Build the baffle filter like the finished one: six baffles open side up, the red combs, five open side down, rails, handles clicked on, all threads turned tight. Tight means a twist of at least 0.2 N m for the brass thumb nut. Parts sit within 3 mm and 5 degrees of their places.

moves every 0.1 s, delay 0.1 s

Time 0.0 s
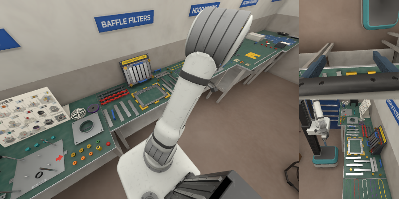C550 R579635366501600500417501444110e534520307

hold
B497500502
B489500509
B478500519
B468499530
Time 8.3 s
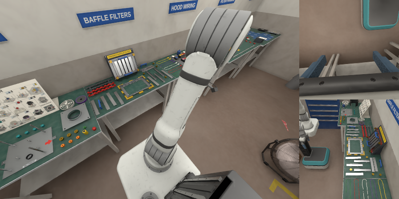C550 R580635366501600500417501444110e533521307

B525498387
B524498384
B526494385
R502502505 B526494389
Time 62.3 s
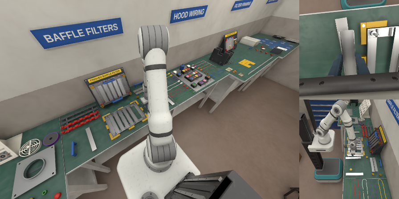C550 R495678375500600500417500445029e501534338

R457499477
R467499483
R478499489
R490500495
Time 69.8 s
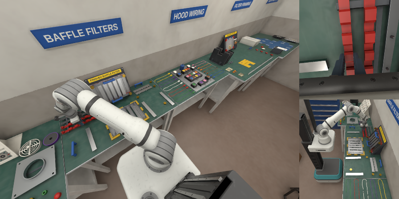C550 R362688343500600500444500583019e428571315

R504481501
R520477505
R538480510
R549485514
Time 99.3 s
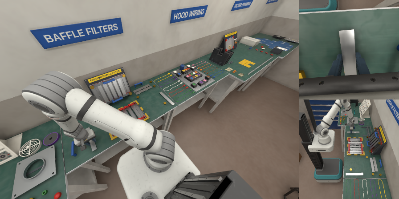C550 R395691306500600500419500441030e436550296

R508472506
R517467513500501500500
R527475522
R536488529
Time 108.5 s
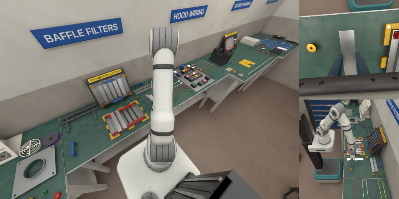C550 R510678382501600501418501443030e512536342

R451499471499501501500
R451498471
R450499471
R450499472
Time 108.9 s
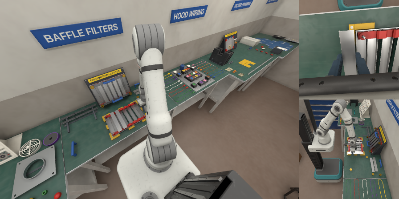C550 R489677370500600500417500444030e499533336

R450499472500501500500
R450499472
R450499471
R452499473500500501500
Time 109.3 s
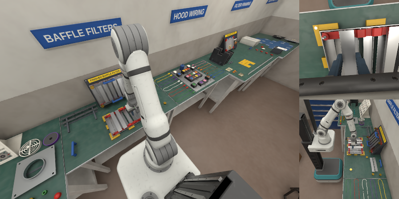C550 R467677358501600500417501444030e485532330

R462499479
R474499486
R487500494
R496500498
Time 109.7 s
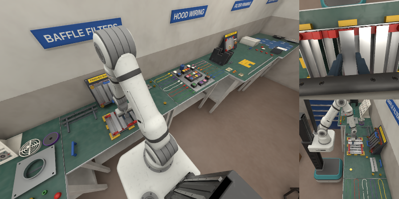C550 R453677350500600501417500444030e476532323

hold
hold
R501507501
R502515501
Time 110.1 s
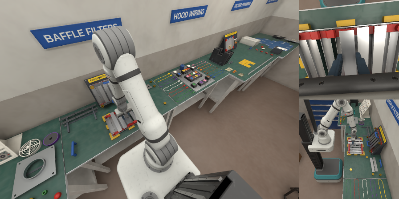C550 R453677350500600500417500444030e475532323

R501519501
R500517500
R500514500
R500511500
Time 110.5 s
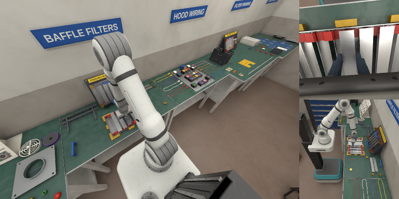C550 R453685350500600500417500444030e471537328

R500506500
R500502500
hold
hold
R500500500
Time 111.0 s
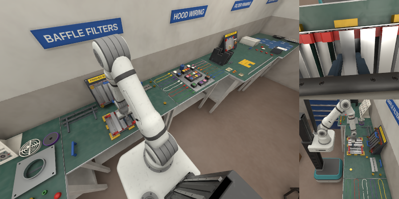C550 R453686350500600500417500444030e470539330

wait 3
R500500500500500500510
R500500500500500500503
R500497500
R500489500
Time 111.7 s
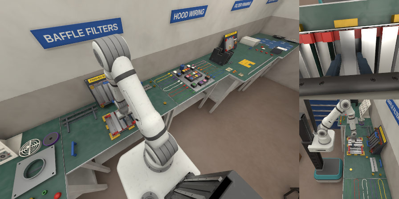C550 R453687350500600500417500444036e470539330

R502481505500498500500
R507477516500493500500
R512480529500487500500
R515490537500483500500
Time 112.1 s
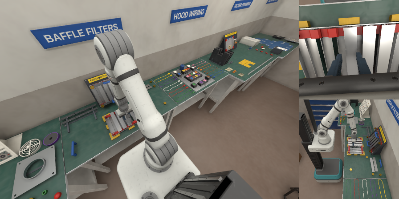C550 R454681352500600500418500443033e475534327

R517498540500481500503
R517502541500481500500
R517502541500481500500
R517502541500481500500
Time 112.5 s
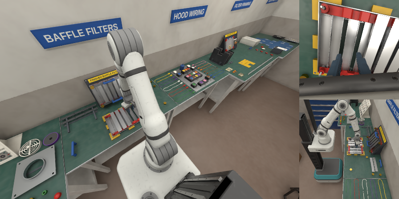C550 R461677369499600500438500422036e482535333

R517501541501481500500
R517501541501481500500
R517501541501481500500
R517502541500481499500
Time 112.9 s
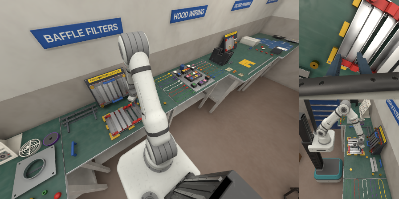C550 R469678387499600500462500408036e487540342

R517502541500481499500
R517502541500481500500
R517501541501481501500
R517501542501481500500
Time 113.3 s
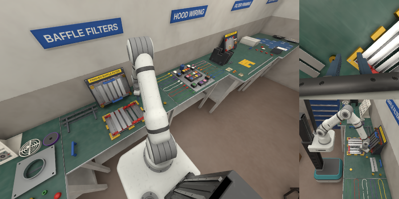C550 R476679404500600500489500401036e492546350

R516501541501481500500
R516502541500481500500
R517502541500481500500
R517502541501481500500
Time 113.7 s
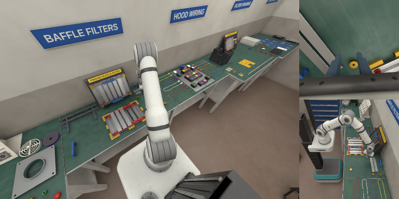C550 R483679421500600500517500401036e496554358

R517501541501481500500
R517501540500481500500
R515501536500483500500
R511501527501487500500
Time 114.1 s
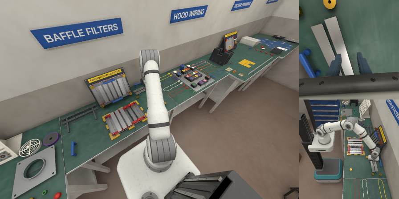C550 R491680439500600499543499410036e500565366

R507500517501492500500
R503500508
hold
hold
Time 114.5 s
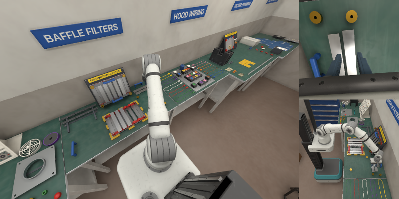C550 R494680447500600500555500417036e502572369

hold
hold
R501504496
R501509492
R502515488
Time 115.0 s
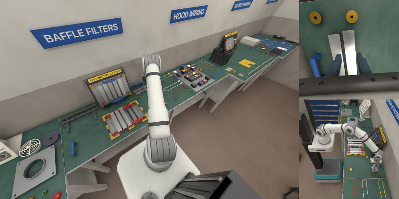C550 R494681446500600500555500416036e502572369

R502519487500499500500
R502517491
R501511497
R500505499
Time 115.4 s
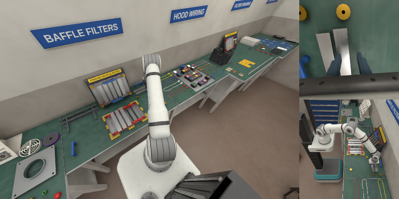C550 R495688442500600500556500417036e502572369

R500502500
hold
hold
R501502498
R503502496
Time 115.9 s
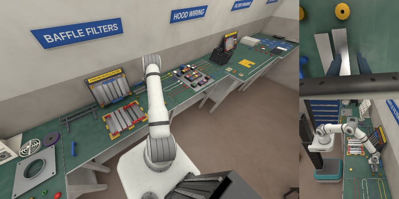C550 R495689442500600500556500417036e502572370

R504502494
R504501494
R501498499
R499495504
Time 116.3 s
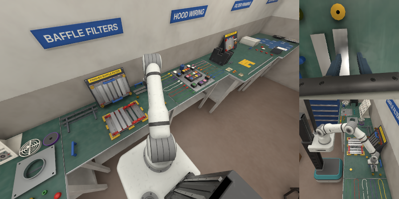C550 R496689440500600500556500417036e503571369

R497495509
R496497510
R497499507
hold
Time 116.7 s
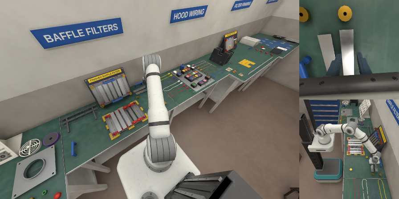C550 R495687444500600500556500417036e502573370

hold
hold
R500501500500502500500
R500502500500503500500
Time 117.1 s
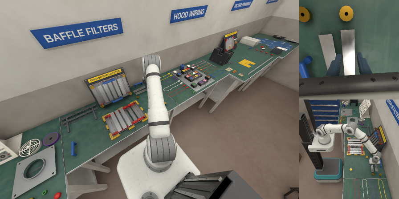C550 R495687444500600500555500417036e502573370

R500504500500503500500
R499506500500502500500
R499507500
R500507500
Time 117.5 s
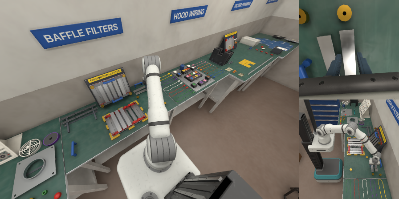C550 R495689444500600500552500415036e502574370

R500505500
hold
hold
R500500500500501500488
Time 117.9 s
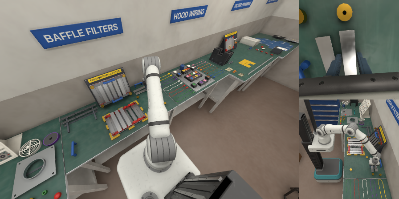C550 R494691444500600500552500415036e502576371

hold
hold
hold
hold
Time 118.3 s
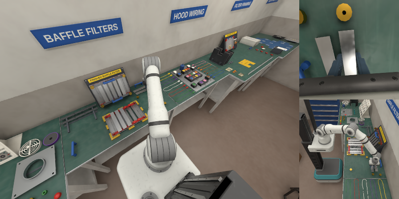C550 R494691444500600500551500414030e502576371

hold
R501489499
R501477500
R500461500
R499450499
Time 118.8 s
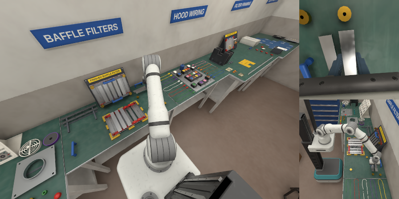C550 R495685444500600500551500414030e502573370

R499443497500501501500
R498443492500503501500
R493454481499509500500
R488468469499515499500
